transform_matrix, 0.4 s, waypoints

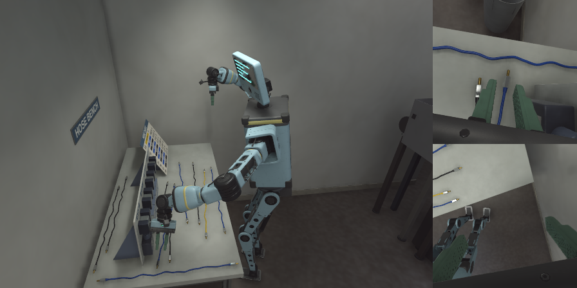R 405 -349 432, 1 1 -100, 25 -97 0, 110. L 396 689 91, -2 52 -85, 97 23 12, 25. Base. Camera -21 1426 1085, 19 -85 -49, -98 -22 1
right matrix: 0.968 0.252 0.009 0.405 0.252 -0.968 0.006 -0.349 0.010 -0.003 -1.000 0.432; gripper: 0.110
left matrix: -0.256 0.967 -0.022 0.396 0.821 0.229 0.523 0.689 0.511 0.115 -0.852 0.091; gripper: 0.025
base: 0.000 0.000 0.000

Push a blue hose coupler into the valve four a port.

right matrix: 0.968 0.252 0.007 0.406 0.252 -0.968 0.005 -0.347 0.008 -0.003 -1.000 0.432
left matrix: -0.245 0.968 -0.057 0.395 0.826 0.239 0.510 0.690 0.507 0.078 -0.858 0.091
